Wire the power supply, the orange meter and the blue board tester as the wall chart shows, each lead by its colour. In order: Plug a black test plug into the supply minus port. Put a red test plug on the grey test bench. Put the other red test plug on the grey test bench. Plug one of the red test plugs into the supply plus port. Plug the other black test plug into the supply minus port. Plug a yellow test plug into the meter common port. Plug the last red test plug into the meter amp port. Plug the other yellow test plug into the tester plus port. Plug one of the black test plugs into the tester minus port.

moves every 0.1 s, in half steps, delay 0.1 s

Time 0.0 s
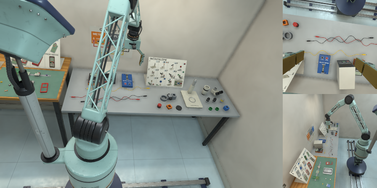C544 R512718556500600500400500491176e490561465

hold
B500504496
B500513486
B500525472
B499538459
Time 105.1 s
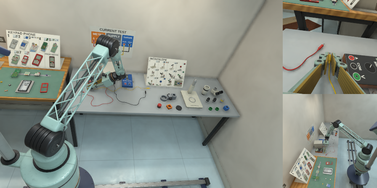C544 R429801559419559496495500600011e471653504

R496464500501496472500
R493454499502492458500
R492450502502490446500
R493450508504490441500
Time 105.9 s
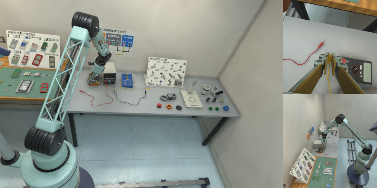C544 R427784562466594499487497599011e442617489

R500470530515494448500
R501478531515494453500
R501482531514494455500
R501490531512492459500
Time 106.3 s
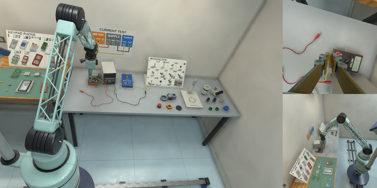C544 R428779568497600508480492598011e424607483

R501498531510492460500
R502506533507494459500
R500512530506494458500
R501520527505494456500
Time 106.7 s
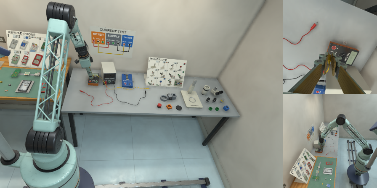C544 R428779573519597513474492596011e412608484

R500528521505494456500
R496532514505494456500
R494528506506492462500
R495522503505494472500
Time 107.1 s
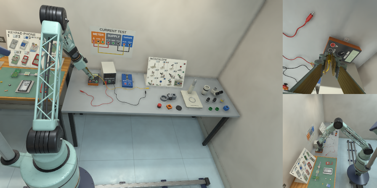C544 R428785577547587517468499595011e399616491

R497514499505496484500
R498508501501498493500
hold
hold
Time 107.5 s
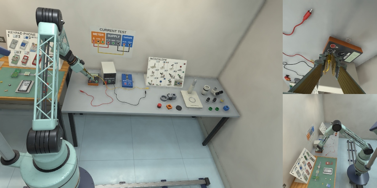C544 R428787577555581521465500594011e392621494

R500502500
hold
R500504500503500498500
R499508498506500499500
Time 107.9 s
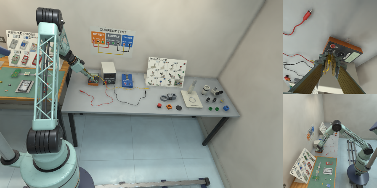C544 R428787578555581520465500594011e392621494

R498510497506500499500
R501512497
R501512497
R500512500
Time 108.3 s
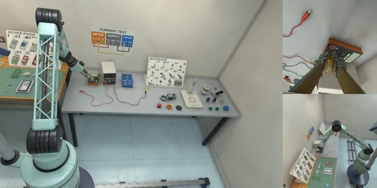C544 R427789577555580523465497594011e391622495

R500510500
R500512500
R500514500
R500516500
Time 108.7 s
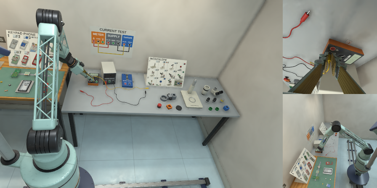C544 R427791577556580523466497594011e391623496

R498516501
R500520500
R500522500
R501512502
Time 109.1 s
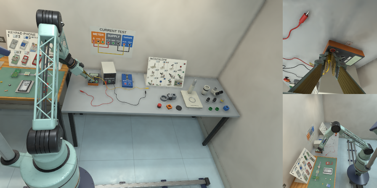C544 R427793577556579523466497594011e390625497

R500506500
R500504500
hold
hold
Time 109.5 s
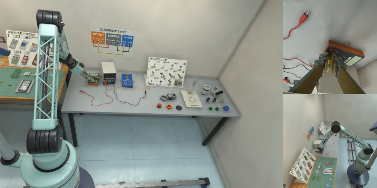C544 R427793577556580523466498594011e390625497

R500502500
R500498500498500501515
hold
hold
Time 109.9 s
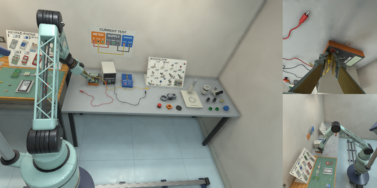C544 R427793577556580522465498594011e390625497

hold
hold
hold
R497494499
R492488498501500502500
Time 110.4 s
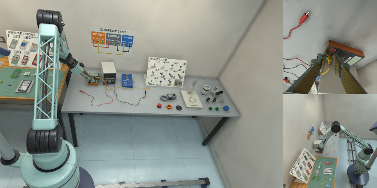C544 R427793577556580522465498594026e391625497

R484474493499502510500
R480464488497504520500
R483456482496508530500
R487458477496510539500
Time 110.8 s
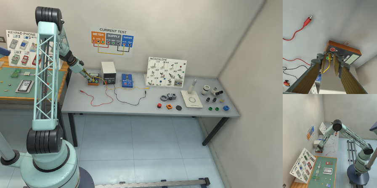C544 R424787575549585521467496594026e392619493

R494460473497512543500
R498462471497512543500
R501468469498512542500
R503472469501512538500
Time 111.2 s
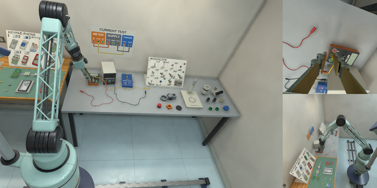C544 R423779569526595517477489597026e403607483

R505474468503512537500
R505478468502512536500
R506482465502512536500
R505488463501512534500
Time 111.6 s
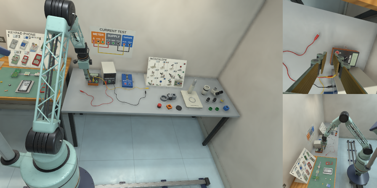C544 R423774563505598518489483598026e415599475

R505496463498514533500
R506502462496514534500
R505510463495514537500
R504516459496516541500
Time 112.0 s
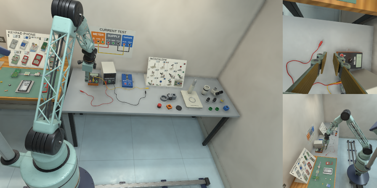C544 R424773555485597517502483598026e425596470

R504524459495516544500
R504534461496518550500
R501540465498518554500
R499548473501520555500
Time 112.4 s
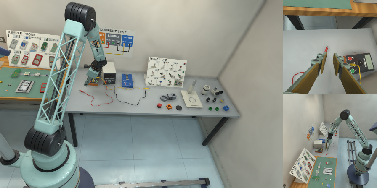C544 R425779546459589518519489598026e440600472

R493550479502520556500
R490548490506520552500
R489544497508520546500
R489532501508516535500
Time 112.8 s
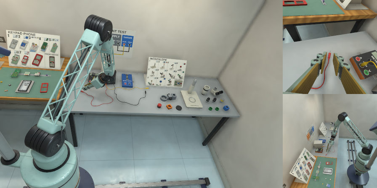C544 R423789542434570527535497594026e460616482

R493524504506512524500
R497512502503506514500
R498508501
R500502500
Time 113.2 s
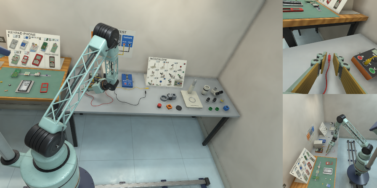C544 R421793543427559534542500591026e470628488

hold
hold
hold
R488518507500498500500
R477536513500496500500
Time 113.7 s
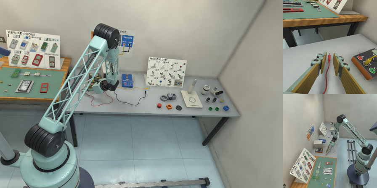C544 R421793543426559534542500591026e471629488

R474544515500496500500
R480534509
R485522506
R491514505500500500500
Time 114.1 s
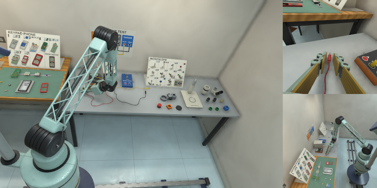C544 R417800545425558532539500592026e469636494

R497504502
hold
R500502500502500499474
hold
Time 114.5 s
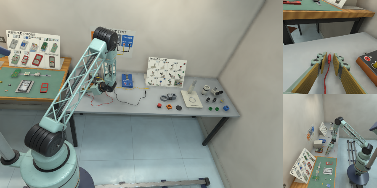C544 R415802546425558531539500592026e468637495

hold
hold
hold
hold
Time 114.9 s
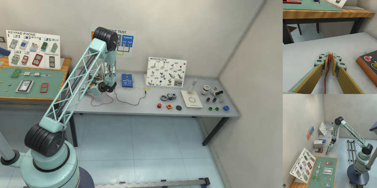C544 R415802546425558532539500592011e468638496

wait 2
R500494500499500498500
R498488501500498496500
R498476501499492489500
R497466502497484479500
